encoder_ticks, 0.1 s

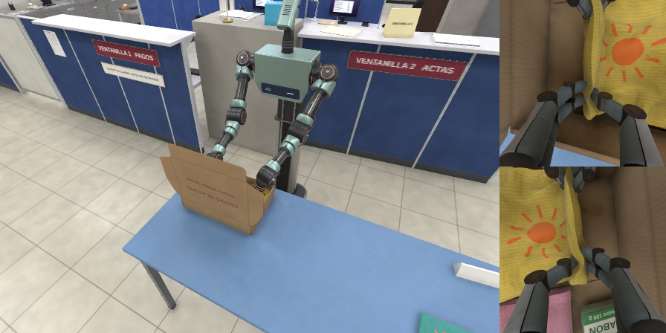R joints 39 -8 43 17 -66 0, 658 -62 67, 24 40 -89, 97 -5 23, 0, tips 0 -12 144, 12 4 147, -12 7 145. L joints 39 -11 44 8 -67 3, 659 64 66, 25 -30 -92, -97 -4 -25, 1, tips 0 17 144, 12 -2 147, -12 0 145. Torso joints 829. Base. Camera 1402 477 1122, -65 -35 -67, -46 89 -2
2491,1954,2534,2245,1293,2043,0,0,-12,144,12,4,147,-12,7,145,2488,1928,2548,2144,1288,2083,1,0,17,144,12,-2,147,-12,0,145,829,0,0,2048

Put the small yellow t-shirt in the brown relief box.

2490,1954,2535,2245,1293,2044,0,0,18,126,12,-23,131,-12,-13,133,2488,1929,2549,2144,1287,2083,0,0,-11,129,12,23,131,-12,20,133,829,13,0,2049
